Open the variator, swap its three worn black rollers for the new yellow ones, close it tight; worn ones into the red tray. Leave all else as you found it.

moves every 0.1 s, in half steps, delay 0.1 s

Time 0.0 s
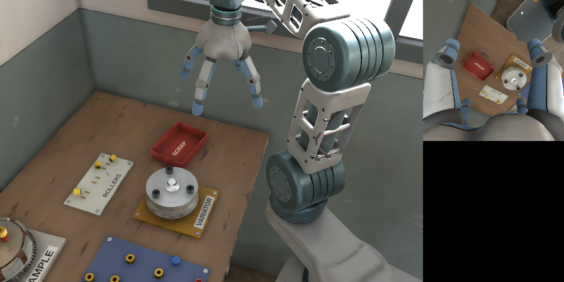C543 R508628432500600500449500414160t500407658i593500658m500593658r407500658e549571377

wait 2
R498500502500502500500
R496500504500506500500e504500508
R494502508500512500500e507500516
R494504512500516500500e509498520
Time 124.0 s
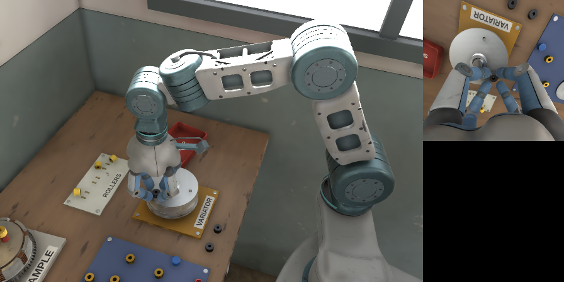C543 R475669391500600500423500436023t500479657i521500657m500521657r479500657e544580386

R502500500500608500500
R498500500498608500500
R500500500498608500500
R502500500500608500500
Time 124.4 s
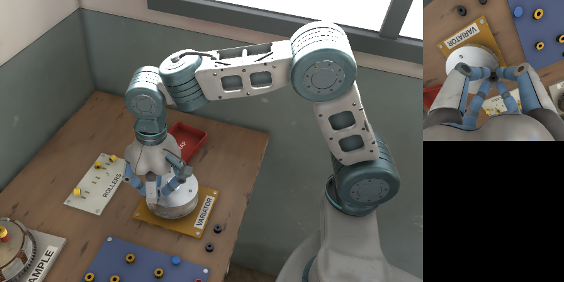C543 R475669391500600500400500507024t500479657i521500657m500521657r479500657e544581386

R500500500500608500500
R500500500500606500500e500506500
R500500500500606500500
R500500500500608500500
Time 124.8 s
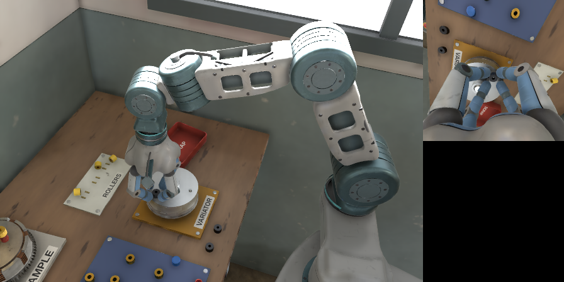C543 R476669391500600500434500575024t500479657i521500657m500521657r479500657e544581386

R498500500500608502500
R500504500500608500500
R502504500500608500500e504508498
R500504500500608500500
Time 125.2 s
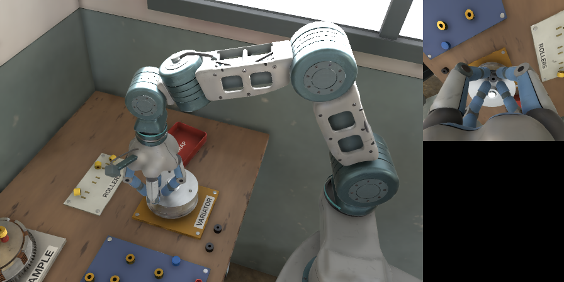C543 R476669391500600500505500600024t500479657i521500657m500521657r479500657e544581386

R502504500500600500500
R498504500500564500500
R500502500
R502500500500504500500
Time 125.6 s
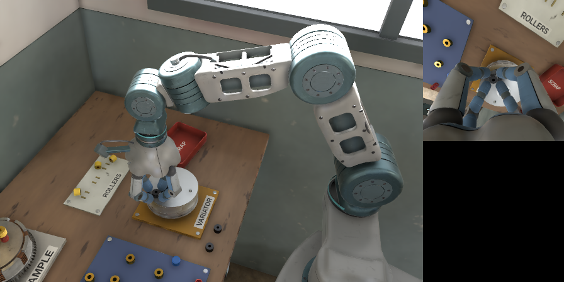C543 R475670391500600500559500581023t500479657i521500657m500520657r479500657e544582386

Rm500502501
hold
Rt500504500i496500500m500497501r505500500
R500502500500498500500
Rt500504500i495500500m500496500
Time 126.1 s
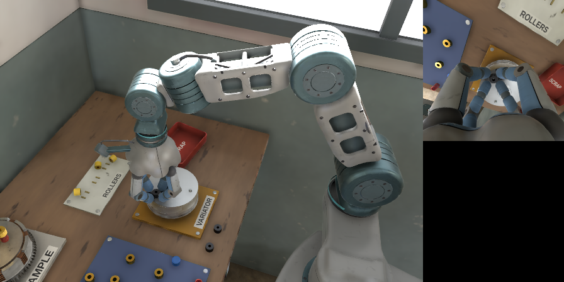C543 R476670391500600500559500581020t500480657i520500657m500519657r481500657e544582386

R500502500500496500500i498500500m500499500r501500500
R500500500500472500500t500503498i494500497m500493497r506500497
R500500500500434500500t500508495i486500492m500485492r515500492
R500500500500404500500t500510494i483500490m500483490r517500490
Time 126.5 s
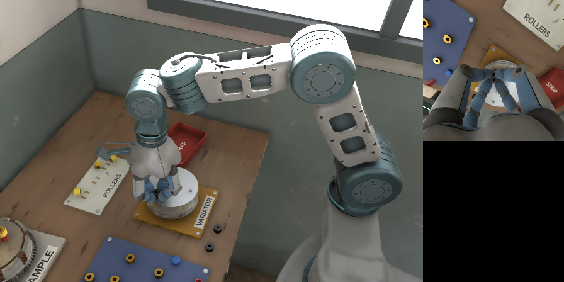C543 R476670391500600500539500592014t500483656i517500657m500516657r484500657e544582386

R500500500500394500500t500511495i482500490m500482490r518500490
R500498500500392500500t500511494i481500489m500480489r520500489
R500498500500392500500t500512494i480500488m500480488r521500488e500502500
R500498500500392500500
